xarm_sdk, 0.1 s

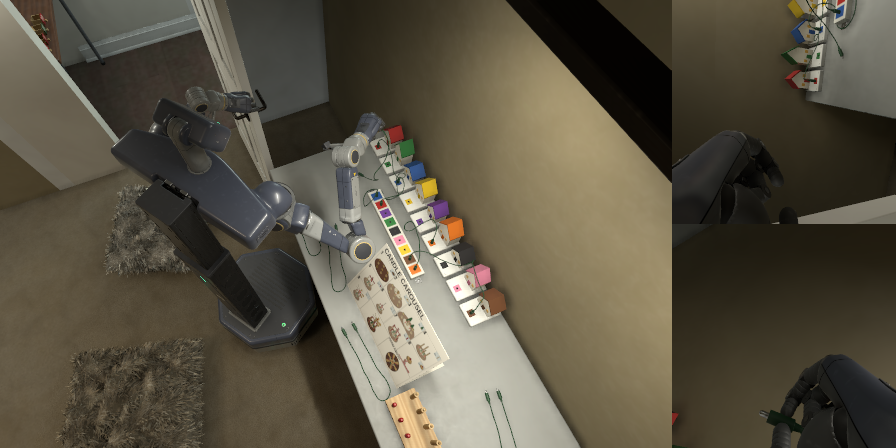R 544 -280 437, 63 -17 -76, 76 34 55, 0, tips 18 35 106, 19 56 108, 6 45 63, -10 43 56, -22 42 51. L 419 220 354, 55 32 -77, -50 86 0, 12, tips 18 -28 106, 18 -65 107, 7 -44 75, -10 -41 66, -21 -39 59. Base. Camera -297 -732 1607, 35 28 -89, 56 -82 -3
right.set_servo_cartesian([543.9, -280.2, 437.2, 143.9, 20.3, 100.0])
right.set_gripper_position(3)
right.move_thumb(18.2, 35.0, 106.2)
right.move_index(18.5, 56.1, 107.9)
right.move_middle(6.4, 44.6, 62.9)
right.move_ring(-10.1, 43.2, 55.7)
right.move_little(-21.9, 41.9, 50.5)
left.set_servo_cartesian([419.2, 220.0, 354.4, -180.0, 39.9, -149.8])
left.set_gripper_position(103)
left.move_thumb(17.6, -28.0, 106.3)
left.move_index(17.6, -65.4, 107.4)
left.move_middle(6.5, -44.0, 74.7)
left.move_ring(-10.3, -40.6, 66.0)
left.move_little(-21.3, -39.5, 59.3)
base.move(0.0, 0.0, 0.0)

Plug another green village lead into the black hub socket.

right.set_servo_cartesian([527.6, -317.1, 393.0, 150.5, 26.5, 92.2])
right.set_gripper_position(2)
right.move_thumb(19.1, 44.3, 101.9)
right.move_index(20.5, 46.8, 102.6)
right.move_middle(6.4, 44.6, 62.8)
right.move_ring(-10.1, 42.9, 55.7)
right.move_little(-21.2, 41.2, 51.2)
left.set_servo_cartesian([419.1, 220.1, 354.4, -179.9, 39.9, -149.7])
left.set_gripper_position(108)
left.move_thumb(17.6, -27.1, 106.2)
left.move_index(17.6, -65.2, 107.4)
left.move_middle(6.5, -43.5, 74.2)
left.move_ring(-10.7, -40.2, 66.2)
left.move_little(-21.6, -39.4, 59.6)
base.move(-0.2, -0.2, 0.0)
